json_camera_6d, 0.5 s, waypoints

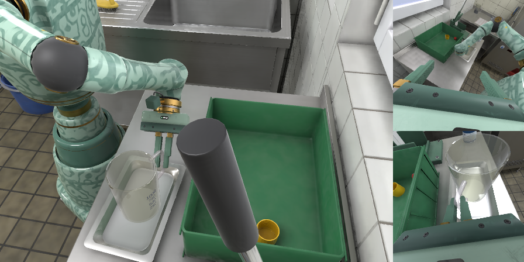R -84 76 765, -9 99 -7, -99 -9 6, 9. L -97 -484 822, 15 97 -18, -98 12 -14, 110. Camera 688, -2 -69 -72
{"right": {"position": [-0.084, 0.076, 0.765], "rotation": [-0.055, -0.075, -0.996, -0.994, -0.085, 0.061], "gripper": 0.009}, "left": {"position": [-0.097, -0.484, 0.822], "rotation": [0.117, -0.200, -0.973, -0.982, 0.122, -0.143], "gripper": 0.110}}

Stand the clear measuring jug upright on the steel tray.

{"right": {"position": [-0.084, 0.077, 0.763], "rotation": [-0.055, -0.074, -0.996, -0.994, -0.086, 0.062], "gripper": 0.049}, "left": {"position": [-0.097, -0.484, 0.822], "rotation": [0.117, -0.200, -0.973, -0.982, 0.122, -0.143], "gripper": 0.110}}
